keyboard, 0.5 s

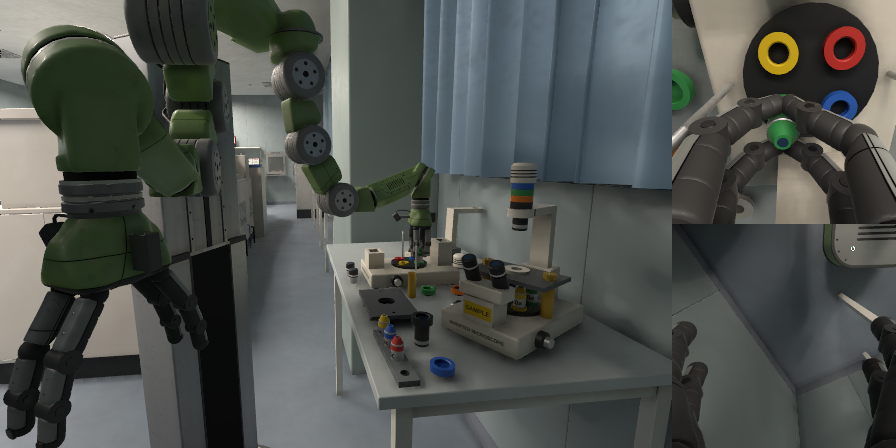R -199 188 301, 0 100 0, 38 0 93, 126, tips 18 -74 147, 18 74 147, -18 74 147, -18 -74 147. L 272 300 1138, 0 100 0, -1 0 100, 0, tips 19 4 146, 18 -6 147, -18 -5 147, -18 5 147. Base. Camera 1195, 0 17 99, 100 2 0

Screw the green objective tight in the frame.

L> e61
